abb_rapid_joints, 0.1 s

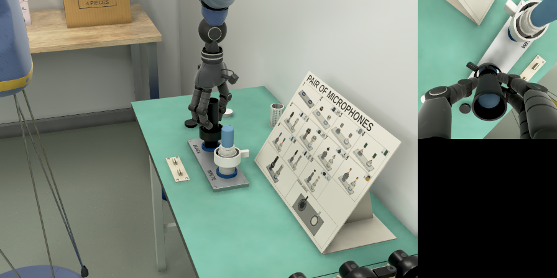R joints 97 37 -117 116 -67 -5 -39, 640 -171 910, -1 0 -100, -89 -45 1, 36, tips 0 -30 176, 15 29 178, -15 28 178. Torso joints 799. Base. Camera 138 -1417 1576, 32 82 -48, 93 -37 0
MoveAbsJ [96.7,36.9,-117.4,116.5,-66.7,-5.0,-39.4], vmax, fine, tool0;
g_MoveTo 35.7;
Set_thumb [0.0,-29.5,176.4];
Set_index [15.2,28.9,178.3];
Set_middle [-15.2,28.4,178.3];
Set_torso [799.4];
Set_base [0.0,0.0,0.0];

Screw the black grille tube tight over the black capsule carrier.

MoveAbsJ [95.9,37.6,-116.2,116.4,-67.4,-5.3,-16.5], vmax, fine, tool0;
g_MoveTo 31.6;
Set_thumb [0.0,-28.4,176.9];
Set_index [15.2,27.8,177.3];
Set_middle [-15.2,25.7,177.7];
Set_base [0.0,0.1,0.0];
